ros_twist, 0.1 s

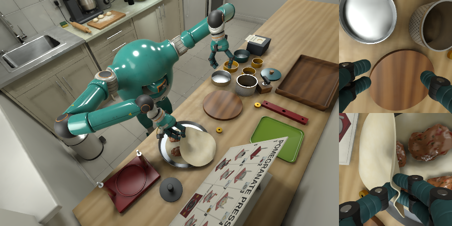R 517 -76 989, 38 39 -84, -60 -59 -54, 0, tips 0 -6 147, 12 5 148, -12 6 148. L 344 319 1071, 23 9 -97, 91 34 25, 59, tips 0 39 145, 12 -37 147, -12 -38 147. Base. Camera 873 -271 1658, -58 26 -78, 54 83 -12

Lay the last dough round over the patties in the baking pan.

right_twist: {linear: {x: -0.061, y: -0.062, z: -0.100}, angular: {x: 0.00, y: 0.00, z: 0.00}}
right_gripper: {position: 0.000}
right_thumb: {thumb_x: 0.000, thumb_y: 0.000, thumb_z: 0.000}
right_index: {index_x: 0.000, index_y: 0.000, index_z: 0.000}
right_middle: {middle_x: 0.000, middle_y: 0.000, middle_z: 0.000}
left_twist: {linear: {x: 0.000, y: 0.000, z: 0.000}, angular: {x: 0.00, y: 0.00, z: 0.00}}
left_gripper: {position: 0.060}
left_thumb: {thumb_x: 0.000, thumb_y: 0.000, thumb_z: 0.000}
left_index: {index_x: 0.000, index_y: 0.000, index_z: 0.000}
left_middle: {middle_x: 0.000, middle_y: 0.000, middle_z: 0.000}
cmd_vel: {linear: {x: 0.000, y: 0.000}, angular: {z: 0.00}}
